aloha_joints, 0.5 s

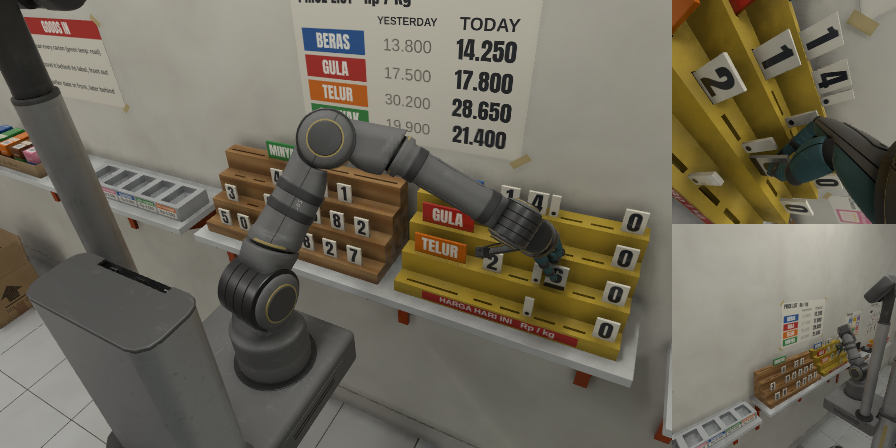R joints 10 35 -57 103 90 45 -121, 410 -393 970, 8 -37 -93, 100 -2 9, 0, tips 13 29 105, 14 43 105, 5 36 60. Torso joints 542. Base. Camera -345 -439 1585, 68 46 -57, 51 -86 -9
[0.173, 0.617, -0.993, 1.793, 1.575, 0.787, -2.104, 0.00, 0.013, 0.029, 0.105, 0.014, 0.043, 0.105, 0.005, 0.036, 0.060, 0.542, 0.000, 0.000, 0.000]

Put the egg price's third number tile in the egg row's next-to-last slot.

[0.178, 0.624, -0.982, 1.800, 1.593, 0.782, -2.122, 0.00, 0.013, 0.031, 0.104, 0.014, 0.044, 0.106, 0.005, 0.036, 0.060, 0.542, 0.000, 0.000, 0.000]
